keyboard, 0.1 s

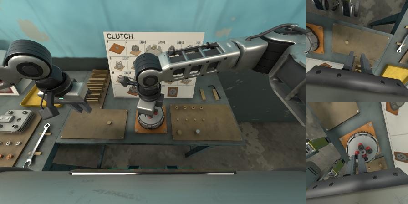R -12 389 203, 0 100 0, 23 0 97, 8. L -250 355 196, 0 100 0, -100 0 1, 22. Base. Head 0 57. Camera 488, 0 84 54, 100 0 0

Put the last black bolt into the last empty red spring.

R> f2 x8
